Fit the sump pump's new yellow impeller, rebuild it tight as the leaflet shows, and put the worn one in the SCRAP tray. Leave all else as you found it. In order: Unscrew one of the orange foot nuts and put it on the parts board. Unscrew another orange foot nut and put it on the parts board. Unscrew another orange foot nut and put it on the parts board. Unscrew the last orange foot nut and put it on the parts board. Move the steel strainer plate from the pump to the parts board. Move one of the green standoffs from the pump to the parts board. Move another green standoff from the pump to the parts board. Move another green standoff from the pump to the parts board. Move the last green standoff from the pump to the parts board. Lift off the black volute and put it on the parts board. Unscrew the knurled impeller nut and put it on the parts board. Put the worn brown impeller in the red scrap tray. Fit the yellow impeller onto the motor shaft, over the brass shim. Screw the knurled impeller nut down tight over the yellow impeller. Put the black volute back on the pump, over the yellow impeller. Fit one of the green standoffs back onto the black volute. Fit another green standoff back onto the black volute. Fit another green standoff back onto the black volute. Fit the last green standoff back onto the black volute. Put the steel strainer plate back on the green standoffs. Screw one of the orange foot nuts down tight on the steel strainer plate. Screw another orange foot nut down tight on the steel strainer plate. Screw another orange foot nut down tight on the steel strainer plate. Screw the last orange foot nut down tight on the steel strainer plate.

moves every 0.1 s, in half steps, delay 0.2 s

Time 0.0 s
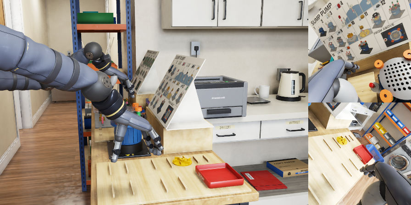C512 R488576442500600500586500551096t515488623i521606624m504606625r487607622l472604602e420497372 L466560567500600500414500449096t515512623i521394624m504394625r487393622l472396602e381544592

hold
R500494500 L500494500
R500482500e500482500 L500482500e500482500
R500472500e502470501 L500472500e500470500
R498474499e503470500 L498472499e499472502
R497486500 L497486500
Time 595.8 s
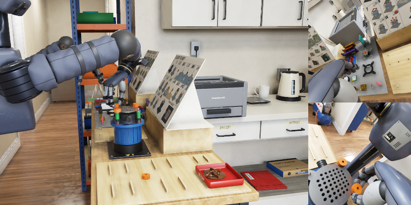C512 R463565554498600498413497450019t515529624i524563626m506563625r490540562l479539556e481506492 L423553627500600500415500448096t515512623i521394624m504394625r487393622l472396602e332538638

R501498498503612500500r500501497l500500498
R500498497503612500500l500500498e513480388
R498500499503614500500r500501498l500501498
R498500499503610500500e485442416
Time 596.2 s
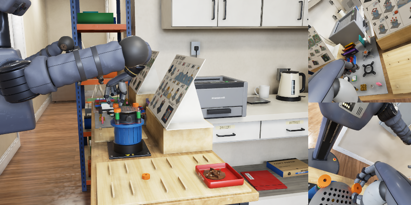C512 R463565554497600500405497532019t515529624i524563625m507563625r490541558l479540553e487507469 L423553627500600500415500448096t515512623i521394624m504394625r487393622l472396602e332538638

R498498499503598500500
R497500500503588500500i499495499m499494498r499501499l500501499e451394477
R497500500503566500500
R498498499501538498500t501510497m500495498r500501499
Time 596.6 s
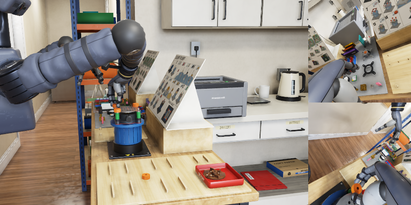C512 R463565554499600503457497590019t515529624i524563625m507562625r490541557l478541552e481491456 L423553627500600500415500448096t515512623i521394624m504394625r487393622l472396602e332538638

R500498500500522500500r500501499
R500500500500518500500t502512497m500495498
R498500499500518497500
R497500500498518499500t502509498i499497499m499496498
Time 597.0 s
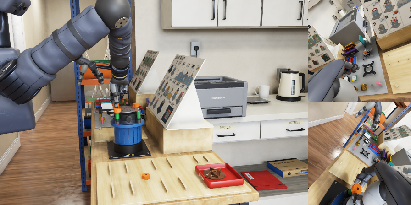C512 R463565554499600504485496599019t514528624i524562625m507562625r490543556l478542551e473479459 L423553627500600500415500448096t515512623i521394624m504394625r487393622l472396602e332538638

R497500500500518500500t502507499
R500500500500518500500t502508498
R500500500498518499500t502510498e453460531
R498500499498520499500t501508498m500497499e466474521
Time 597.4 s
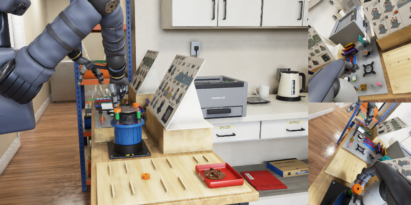C512 R463565554500600504499496600019t514528624i523563625m506562625r490543556l478542551e464469465 L423553627500600500415500448096t515512623i521394624m504394625r487393622l472396602e332538638

R498500499500520500500e480484512
R500500500500520500500t502509498m500496499e487490510
R498500499500528500500t502508498e510508495
R498500499500540500500
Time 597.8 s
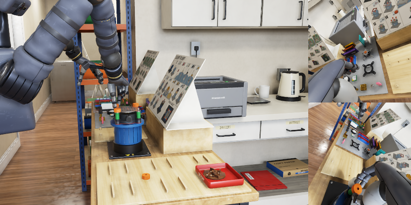C512 R463565554501600504513496599019t514529624i523563625m506563625r490543556l478542551e459464469 L423553627500600500415500448096t515512623i521394624m504394625r487393622l472396602e332538638

R500500500502546501500t502508498i500495499m500495498
R500498500503548500500t502510498m500494498
R499500502501552498500t502508498m500495498
R499500502500572500500t501507498i499496498m500496498e476488556
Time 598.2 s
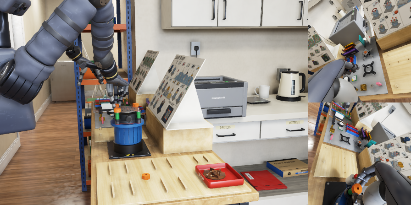C512 R463565553502600504541496591019t515529624i524563625m506563626r490543556l478542551e464468467 L423553627500600500415500448096t515512623i521394624m504394625r487393622l472396602e332538638

R500500503500596500500t501509498e489506572
R499500504500608500500t502510497i499495498m500495498e525546579
R500500503502612501500t502512497e542572583
R502500501500614500500t503512497i499496499e516558590
